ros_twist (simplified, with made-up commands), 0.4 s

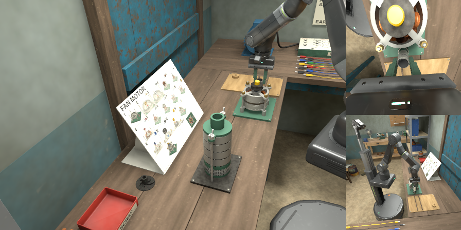R 520 -129 106, 0 0 -100, 93 37 0, 31. Base. Camera -64 939 726, 63 -54 -56, -69 -72 -9

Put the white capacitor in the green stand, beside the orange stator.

twist: {linear: {x: -0.001, y: 0.000, z: -0.017}, angular: {x: 0.00, y: 0.00, z: 0.00}}
gripper: {position: 0.000}
cmd_vel: {linear: {x: 0.000, y: 0.000}, angular: {z: 0.000}}
